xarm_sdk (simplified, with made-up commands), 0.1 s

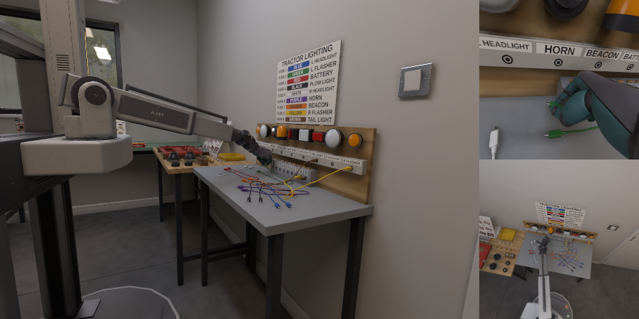R 777 396 829, 22 47 -86, 96 -27 10, 0, tips 17 40 121, 16 61 122, 6 32 77, -8 29 69, -17 30 59. Base. Camera 334 -853 1074, 23 96 -17, 97 -23 2
arm.set_servo_cartesian([777.3, 395.7, 828.8, 173.1, -30.5, 78.1])
arm.set_gripper_position(0)
arm.move_thumb(17.4, 40.1, 120.9)
arm.move_index(15.9, 61.0, 122.0)
arm.move_middle(6.5, 32.3, 76.6)
arm.move_ring(-8.1, 28.6, 68.7)
arm.move_little(-16.6, 29.8, 59.1)
base.move(0.0, 0.0, 0.0)

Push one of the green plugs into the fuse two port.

arm.set_servo_cartesian([772.2, 387.0, 860.5, 173.0, -31.4, 70.6])
arm.move_thumb(17.2, 53.2, 115.5)
arm.move_index(17.9, 48.9, 119.0)
arm.move_middle(7.0, 31.3, 72.6)
arm.move_ring(-8.1, 28.0, 64.7)
arm.move_little(-16.3, 29.8, 58.2)
